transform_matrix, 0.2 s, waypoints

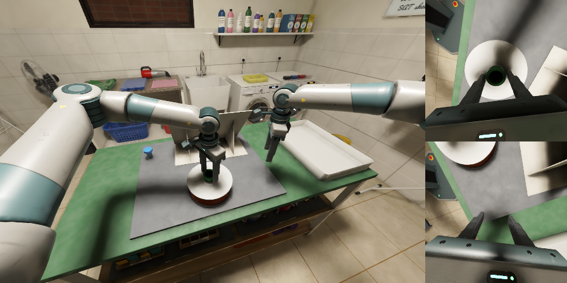R 639 -200 159, 0 0 -100, 99 -13 0, 70. L 541 54 109, 0 0 -100, 69 72 0, 65. Base. Camera 143 7 596, 79 7 -61, 9 -100 0
right matrix: 0.128 0.992 -0.001 0.639 0.992 -0.128 0.000 -0.200 -0.001 -0.001 -1.000 0.159; gripper: 0.070
left matrix: -0.721 0.693 0.001 0.541 0.693 0.721 0.000 0.054 0.000 0.001 -1.000 0.109; gripper: 0.065
base: 0.000 0.000 0.000

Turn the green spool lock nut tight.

right matrix: 0.133 0.991 -0.003 0.640 0.991 -0.133 0.001 -0.199 0.001 -0.003 -1.000 0.160
left matrix: -0.992 -0.123 -0.001 0.541 -0.123 0.992 -0.001 0.054 0.001 0.000 -1.000 0.110
